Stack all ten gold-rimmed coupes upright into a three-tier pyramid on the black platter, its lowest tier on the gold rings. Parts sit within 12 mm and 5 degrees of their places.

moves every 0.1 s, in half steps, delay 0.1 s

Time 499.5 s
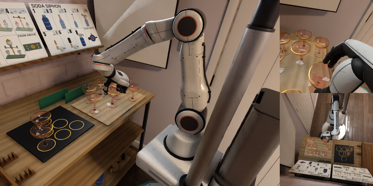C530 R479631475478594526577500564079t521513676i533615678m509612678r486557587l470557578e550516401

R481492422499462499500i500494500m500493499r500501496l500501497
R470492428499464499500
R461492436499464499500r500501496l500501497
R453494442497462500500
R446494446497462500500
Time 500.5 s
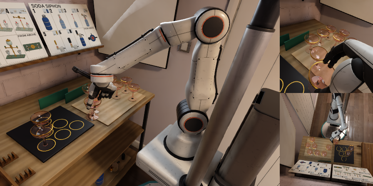C530 R454629443469595507518499598079t521513676i534615678m509612678r486560580l469560573e559514395

R428494457499462501500
R425496455499460501500
R425502452499462501500
R422512449497462503500
R428530454497466503500
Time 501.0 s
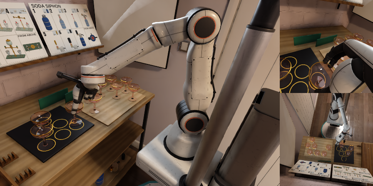C530 R432630427469595493478500598079t521513676i534615678m509612678r486561580l469560572e550515395

R441540464499472504500
R461536478500484503500
R481524491
R494510500
hold
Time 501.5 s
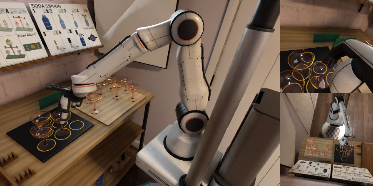C530 R422639421470595489466500594079t521513676i534615678m509612678r486561580l469560572e541518395

R501498501
R501498501499500501500
Rt502514500
hold
hold
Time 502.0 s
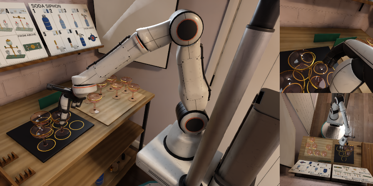C530 R422639421469595489466500594079t522513677i534615678m509612678r486561580l469560572e540518395

hold
hold
R503496503
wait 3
R501504499501500499500
R501510496501500496500
R500512494
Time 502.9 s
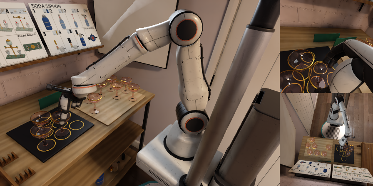C530 R422640421471595489466500594079t522513677i534615678m509612678r486561580l469560572e539518395

R500510497500500497500
R501508499
R501506499
hold
hold
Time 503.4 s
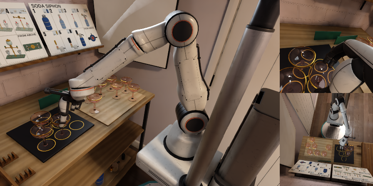C530 R422643420472596489466501594079t522513677i534615678m509612678r486561580l469560572e537519395

hold
R503500500t500507500i499497500m500497500
Rt499500500i500499500m500499500
Rt500499500i500501500m500501500
R503500503t500499500i500502500m500502500
Rt500499500i500503500m500503500
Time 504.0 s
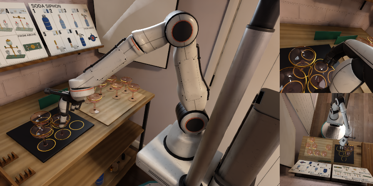C530 R422643420472595489466500594082t522511677i534616678m509613678r486561580l469560572e537519395

Rt500498500i500503500m500503500
Rt500493500i500508500m500512500r500497504l501497503
R503496500t500488500i500513500m500517500r500496505l500498504
R503484500t499490500i500512500m500514500r500498508l501497508
R504468501t499496500r500499506l500499505
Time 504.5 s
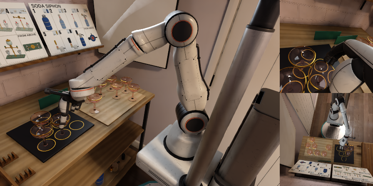C530 R422643420472596489466501594107t522501677i534629678m509629678r486557584l469557576e537519395

R506452508500502500500
R511446521500506500500m500501500r500500503l501500502
R522444544500512500500r500500503l501500502
R536452567500518500500r500500503l501500502
R544466582499524501500r500500503l500500502
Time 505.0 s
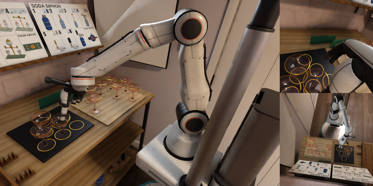C530 R425630428471595492472500596112t521499677i534633678m509633678r486557591l470556582e547516396

R545480588500526503500
R546488592501528501500l500499502
R548492591501528501500l501499501
R549498592501530501500
R548502591501530501500
